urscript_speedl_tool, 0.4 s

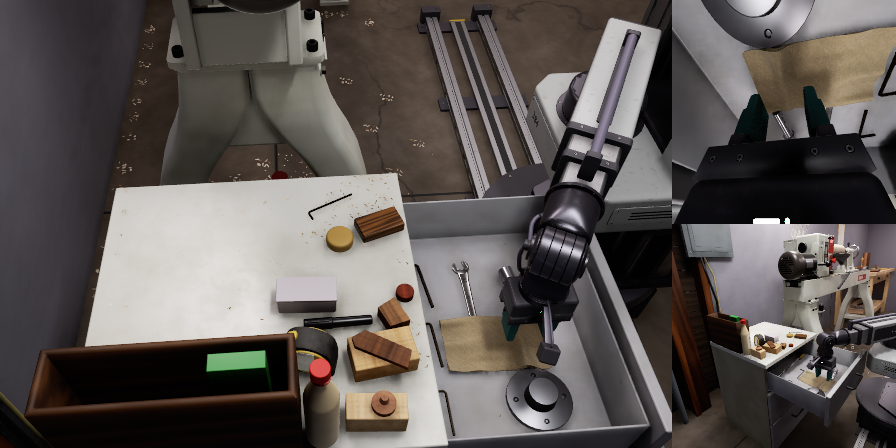R 301 863 500, 1 100 -1, -100 1 -8, 46. Base. Camera 1383, 0 77 63, 100 0 0

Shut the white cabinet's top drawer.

speedl(in_tool([0.001, -0.001, -0.100, 0.00, 0.00, 0.00]), a=5)
rq_move(131)
set_base([0.000, 0.000, 0.000])
